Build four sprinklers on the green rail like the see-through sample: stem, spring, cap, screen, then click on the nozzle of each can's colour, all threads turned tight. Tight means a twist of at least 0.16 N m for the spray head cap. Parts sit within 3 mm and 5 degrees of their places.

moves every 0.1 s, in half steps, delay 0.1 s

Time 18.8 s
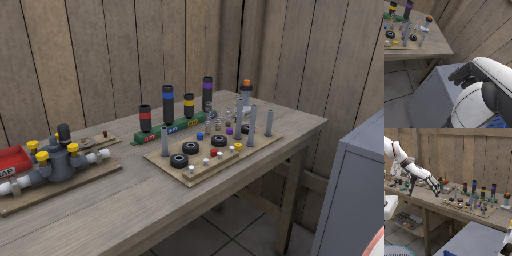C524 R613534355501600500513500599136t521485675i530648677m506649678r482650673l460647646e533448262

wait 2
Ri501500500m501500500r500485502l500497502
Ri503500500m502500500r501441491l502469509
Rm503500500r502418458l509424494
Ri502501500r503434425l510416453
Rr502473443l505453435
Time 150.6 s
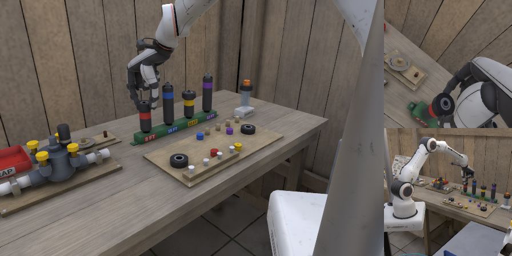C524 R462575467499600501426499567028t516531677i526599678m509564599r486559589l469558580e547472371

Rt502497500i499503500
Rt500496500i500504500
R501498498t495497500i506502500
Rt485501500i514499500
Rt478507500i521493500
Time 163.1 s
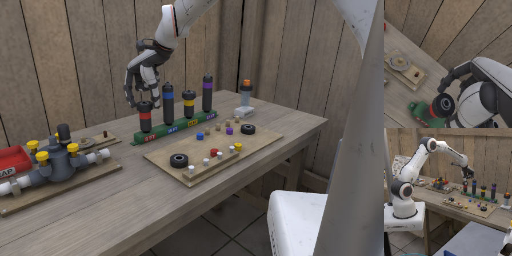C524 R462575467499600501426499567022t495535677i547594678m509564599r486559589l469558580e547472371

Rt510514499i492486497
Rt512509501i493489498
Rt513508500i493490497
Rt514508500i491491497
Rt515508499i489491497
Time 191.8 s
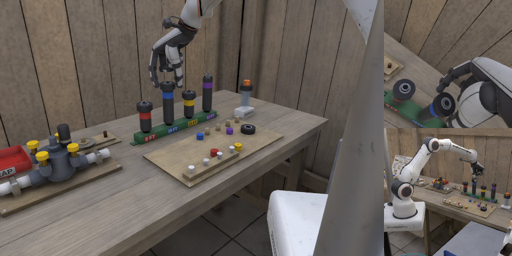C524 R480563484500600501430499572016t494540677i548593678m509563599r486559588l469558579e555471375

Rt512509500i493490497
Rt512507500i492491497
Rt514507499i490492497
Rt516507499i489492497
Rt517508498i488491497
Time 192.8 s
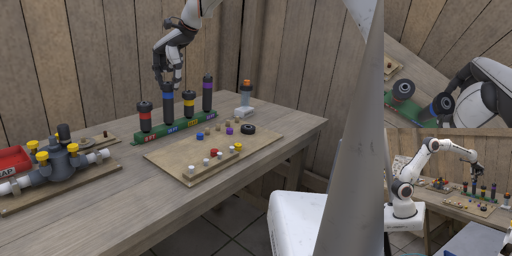C524 R481563484500600501430499572028t520533677i523601678m509563599r486559588l469558579e555471375

Rt502495499i499505500
Rt500495500
Rt491497500i507502500
Rt480503500i518497500
Rt474509500i524492500
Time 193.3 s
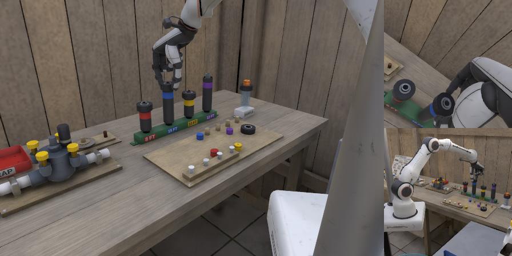C524 R480562484500600501430499572035t517527676i526605678m509563599r486559588l469558579e555471375

Rt479512500i520489500
Rt492512500i508489499
R501498498t504513499i497488498
Rt510514499i492486497
Rt512509500i493489498
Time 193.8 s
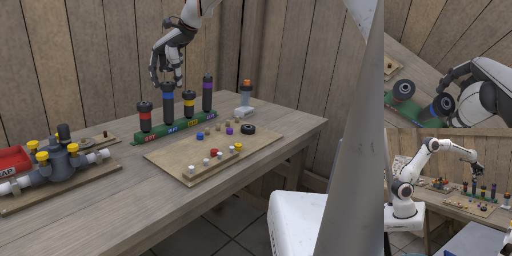C524 R480563484500600501430499572013t495542677i547591678m509563599r486559588l469558579e555471375

Rt512508500i493490498
Rt513507499i491492497
Rt515507499i490492497
Rt517508498i489492496
Rt518509498i488491497
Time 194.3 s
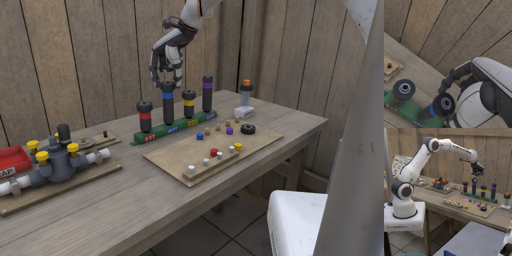C524 R480563484500600501430499572020t501538676i541595678m509563599r486559588l469558579e555471375

Rt518511497i488490497
Rt516513497i489488497
Rt513514496i493487497
Rt505500499i495501500
Rt502497499i498504500
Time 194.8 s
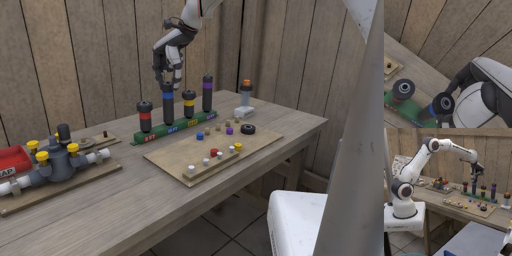C524 R481563484500600501430499572028t523532676i521601678m509563599r486559588l469558579e555471375

Rt501496500i499505500
Rt496497500i504503500
Rt485500500i514499500
Rt476506500i522493500
Rt476511500i522489500
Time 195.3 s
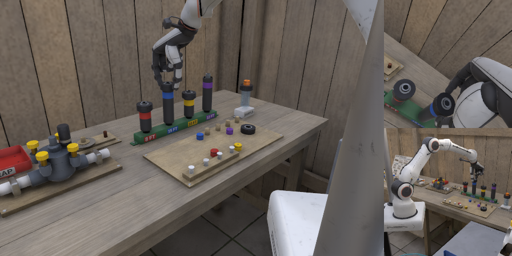C524 R480563484500600501430499572034t512528676i531604678m509563599r486559588l469558579e555471375

Rt487512500i513489499
Rt499513500i501489499
Rt508514500i494487498
Rt510513499i492487497
Rt512508500i493490497
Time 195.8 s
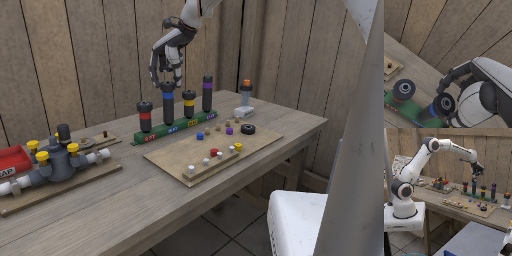C524 R480563484500600501430499572012t496543676i546591678m509563599r486559588l469558579e555471375

Rt513507500i492491497
Rt515506499i491492497
Rt516507498i489493497
Rt517508498i487492497
Rt518510498i487491497
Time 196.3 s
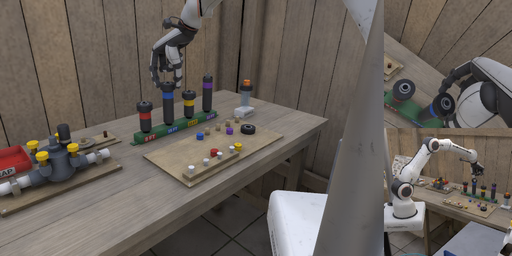C524 R480563484500600501430499572021t503537676i539596678m509563599r486559588l469558579e555471375

Rt517512497i489489497
Rt515514497i492487497
Rt511515496
R501496496t504498499i497502500
Rt501495499i499505500
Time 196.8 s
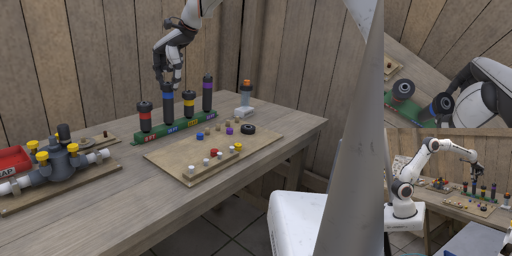C524 R481563484500600501430499572028t523532677i521601678m509563599r486559588l469558579e555471375

Rt498496500i500505500
R501498498t489498500i509502500
Rt479504500i520496500
Rt475510500i525490500
Rt482512500i518488500
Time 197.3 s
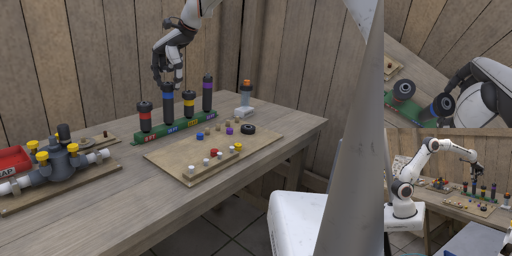C524 R480563484500600501430499572034t511528676i532605678m509563599r486559588l469558579e555471375

Rt494512500i505489499
Rt505513500i495488498
Rt510514499i492487497
Rt511509500i493490498
Rt512507500i493491498
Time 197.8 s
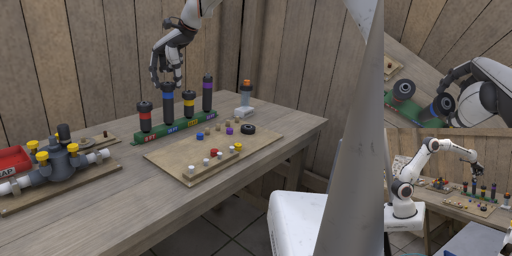C524 R480563484500600501430499572012t497543676i546591678m509563599r486559588l469558579e555471375

Rt513507499i491492497
Rt515507499i490492497
Rt517508498i489492497
Rt518509498i488491497
Rt518511497i488490497
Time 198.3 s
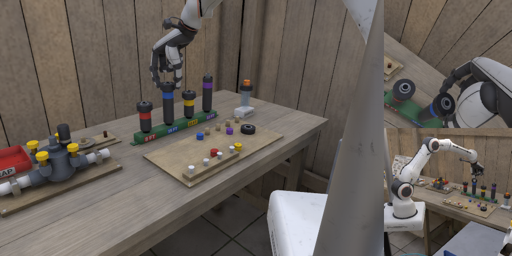C524 R481563484500600501430499572024t508535677i535598678m509563599r486559588l469558579e555471375

Rt516513497i490488497
Rt513515496i494487497
Rt505500499i496501500
Rt502496499i498504500
Rt501496500i499505500
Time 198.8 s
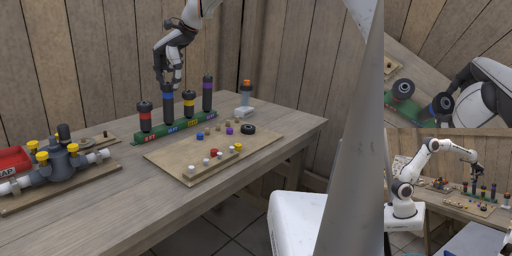C524 R481563484499600501430499572029t523531676i520602678m509563599r486559588l469558579e555471375

Rt494497500i505503500
Rt483501500i516498500
Rt475508500i524492500
Rt477512500i522489500
R501498498t489512500i511489499
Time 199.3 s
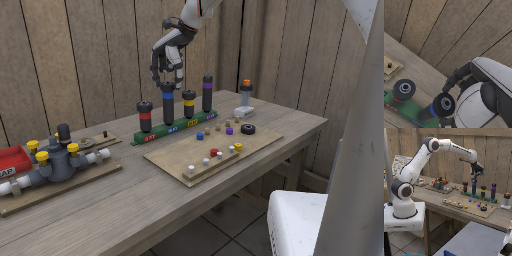C524 R480563484500600501430499572031t506530676i537603678m509563599r486559588l469558579e555471375

Rt502513500i499488498
Rt509514499i492486497
Rt512509500
Ri493491498
Rt513507500i492492498
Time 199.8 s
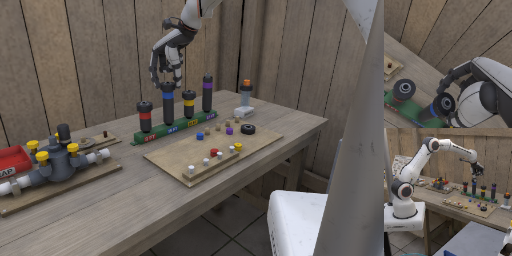C524 R480563484500600501430499572013t498542676i546591678m509563599r486559588l469558579e555471375

Rt514507499i490493497
Rt516507498i489493497
Rt517508498i488492497
Rt518510497i488491497
Rt517512497i489489497
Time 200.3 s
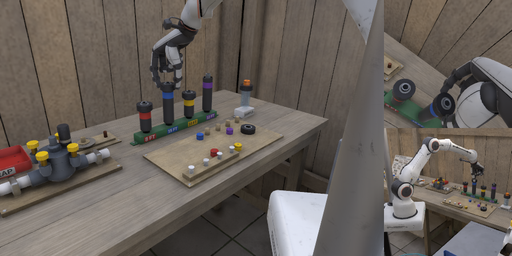C524 R480563484500600501430499572026t510534677i532599678m509563599r486559588l469558579e555471375

Rt514514496i492487497
Rt507500499i495501500
Rt503498499i498503500
Rt502496500i499505500
R501498498t497497500i502503500
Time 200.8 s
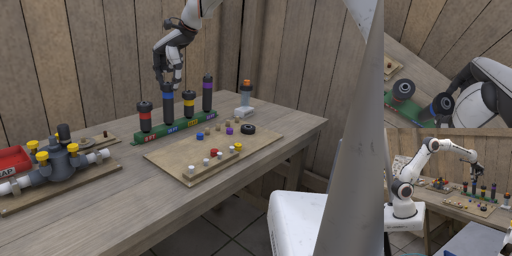C524 R481563484499600501430499572031t523530676i520603678m509563599r486559588l469558579e555471375

Rt487499500i512500500
Rt477505500i521495500
Rt475511500i523490500
Rt484512500i515489500
Rt497513500i503489499
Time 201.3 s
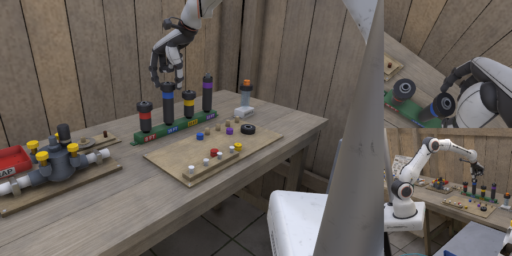C524 R480563484500600501430499572024t496535676i546598678m509563599r486559588l469558579e555472375

Rt507514500i495487498
Rt510514499i492487497
Rt511508500i493490498
Rt512507500i493491497
Rt514506499i491492497
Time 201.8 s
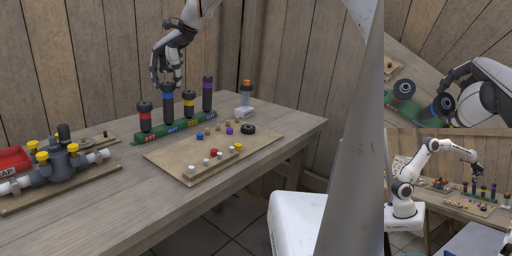C524 R480563484500600501430499572012t497543676i545591678m509563599r486559588l469558579e555472375

Rt515506499i489493497
Rt517507498i488492497
Rt517509497i488491496
Rt517511497i489489497
Rt515513497i491488497
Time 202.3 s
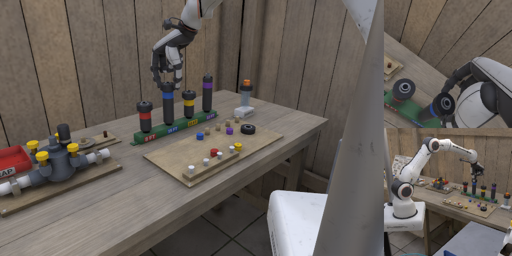C524 R481563484500600501430499572025t511534677i531599678m509563599r486559588l469558579e555472375

Rt512514497
Rt505499499i497502500
Rt502496499i498505500
Rt500496500i499505500
Rt491497500i507502500
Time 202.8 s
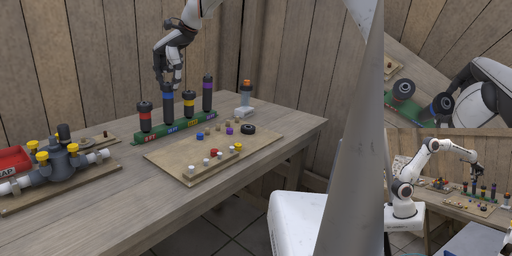C524 R480563484500600501430499572033t524529676i520604678m509563599r486559588l469558579e555471375

Rt480502500i518497500
Rt474509500i524491500
Rt479512500i520489500
Rt492512500i508489499
R501498498t504513500i497488498
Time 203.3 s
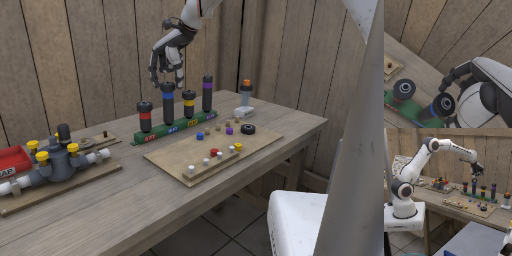C524 R480563484500600501430499572023t496535677i546597678m509563599r486559588l469558579e555472375

Rt510514499i492487497
Rt512509500i493490498
Rt512507500i493491498
Rt513507500i492492498
Rt514507499i490492497
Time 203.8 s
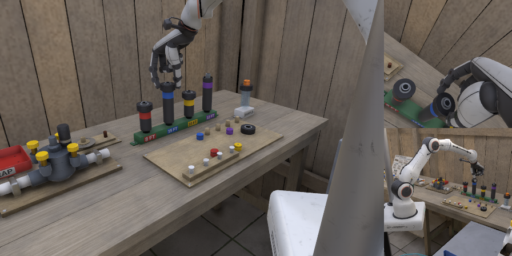C524 R480563484500600501430499572015t499541677i544592678m509563599r486559588l469558579e555472375

Rt516507498i489493497
Rt517508497i488492496
Rt518510497i488491497
Rt518512497i489489497
Rt517513498
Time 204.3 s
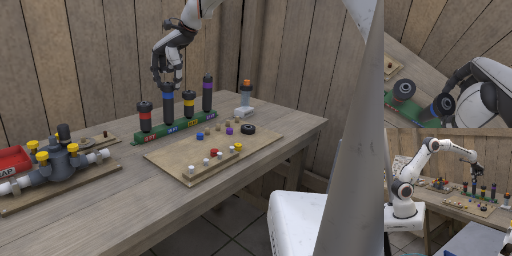C524 R480563484499600501430499571025t510534676i529599678m509563599r486559588l469558579e555472375

Rt511499500i495502500
Rt508496500i497504500
Rt506496500i498505500
Rt497497500i503503500
R501498498t485500500i514500500
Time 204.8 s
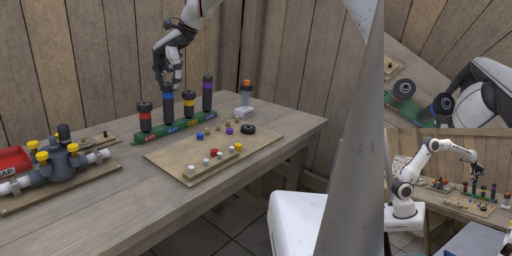C524 R480563484500600501430499571033t524529676i520604678m509563599r486559588l469558579e555472375

Rt475506500i522494500
Rt476511500i523489500
Rt487512500i513489500
Rt500513500i501488499
Rt508514499i493487497
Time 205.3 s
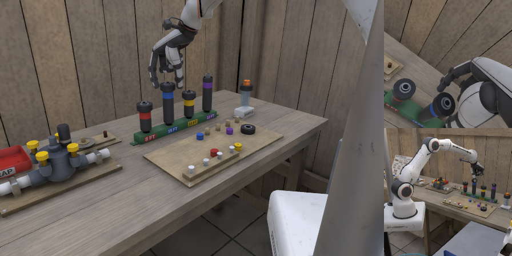C524 R480563484500600501430499572018t494539677i549594678m509563599r486559588l469558579e555472375

Rt510513499i492487497
Rt511508500i493491498
Rt512507500i492492498
Rt515506499i491493497
Rt517506499i489493497
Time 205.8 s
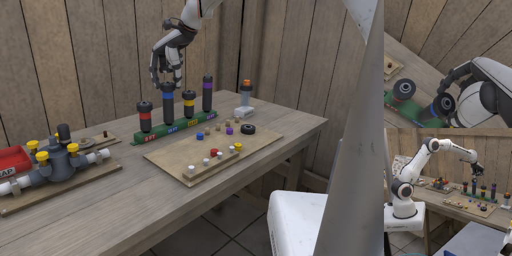C524 R480563483500600501430499571014t497542676i543592678m509563599r486559588l469558579e555472375

Rt520506499i488494497
Rt522507499i487492497
Rt523509498i487491497
Rt522510498i490488497
Rt520511498
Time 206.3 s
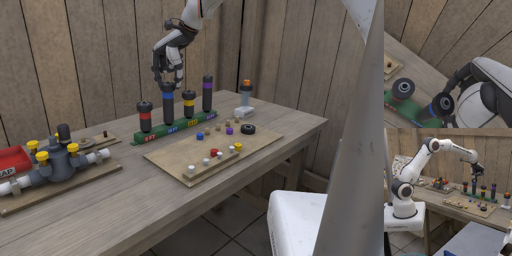C524 R481563484500600501429499571023t507536675i527599678m509563599r486559588l469558579e555472375

Rt515507499i498491498
Rt513497501i499501500
Rt513491501i499507500
hold
Rt501497500
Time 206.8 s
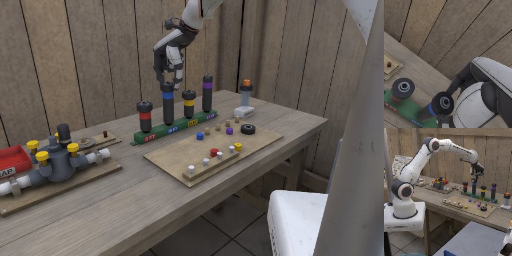C524 R481563484499600501430499571031t522530676i520603678m509563599r486559588l469558579e555472375

Rt498499500i501501500
Rt497499500i502500500
Rt501500500i499500500
Rt500500501i500500501m500499503r500499502l500499501
Rm500499507r500497505l500500502
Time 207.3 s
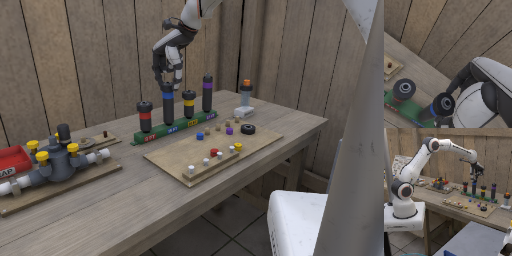C524 R480563484500600501430499572036t522527676i520606678m509563599r486559588l469558579e555472375

Rt499500500m500499505r500498505l500500502
Rt499495500i500504500m500500503l501500502
R501496498t499493500i500506500
R503488497l500499501
R508470498t500498500l500499501
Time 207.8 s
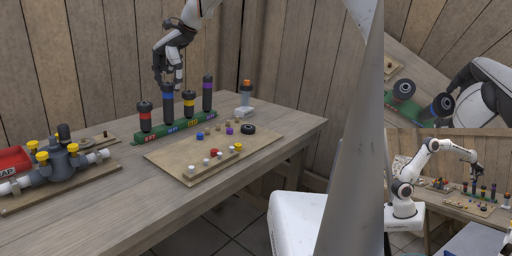C524 R480563484500600501430499572043t521522677i521611679m509562605r486557594l469557582e555472375

R520458497
R545456498l501499501
R571474496l501499501
R589496495l501499501
R597520494
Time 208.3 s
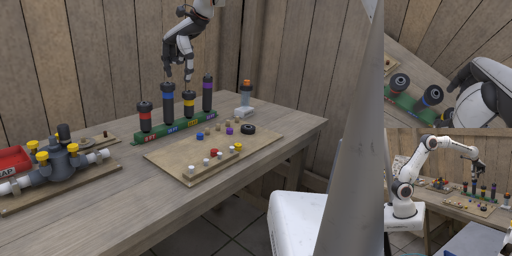C524 R494556483499600501430499572045t521521677i521612679m509562605r486557594l470555584e562466370

R598534495
R595542494
R595546494
R593550494
R591554495
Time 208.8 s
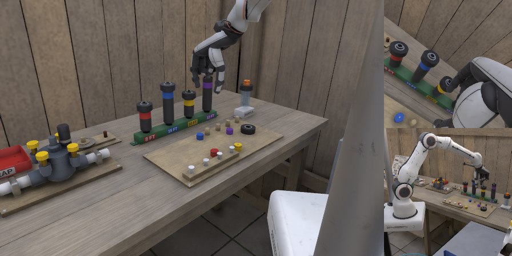C524 R517566482499600501430499572045t521521677i521612679m509562605r486557594l470555584e569463369

R587554494
R589558493
R585556496
R585562494
R579560496
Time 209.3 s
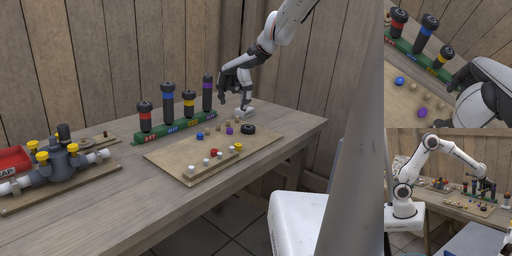C524 R543584481500600501430499572045t521521677i521612679m509562605r486557594l470555584e578465374

R569552496
R556546495
R536532496
R519520495
hold
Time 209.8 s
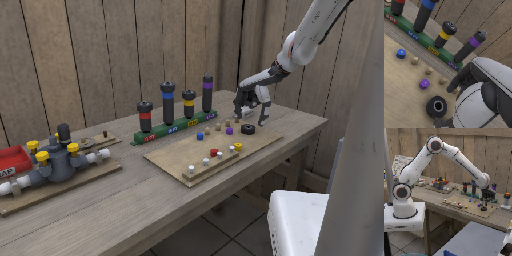C524 R556595481500600501430499572045t521521677i521612679m509562605r486557594l470555584e583468378

R501500498
hold
hold
R494510499500502498500t500506500i500494500
R485522499
R487528497t500505500i500494500
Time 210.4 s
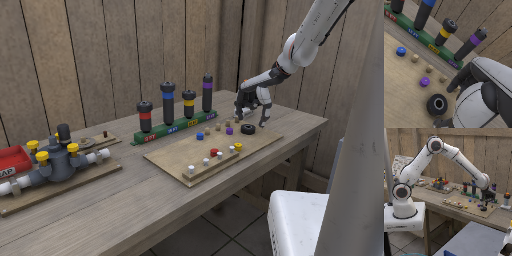C524 R555596481500600501431500572043t521522677i521611679m509562605r486557594l470555584e583469378

R497522497t500504500i500493500
R501516498t500504500i500493500
R502510500t500504500i500492499
R501504498t500505500i500492499
R501500498t500502499i500496499
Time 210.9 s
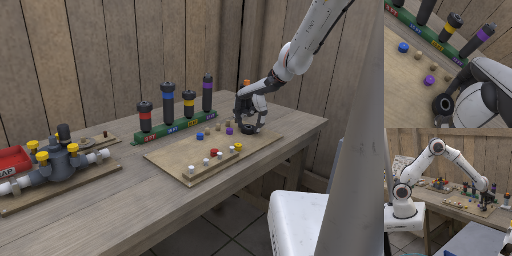C524 R554602481501600500431500572030t521529677i521600678m509562605r486557594l470555584e582471381

Rt501507499i501493499m500500498r500500498l500501499
Rt501512498i501488498m500500495r500500496l501500496
Rt501513498i501487497r500500496l501501496
R501496498t501514498i501487497m500500495r500500496l501501496
R500480500m500500496r500500496l501501496
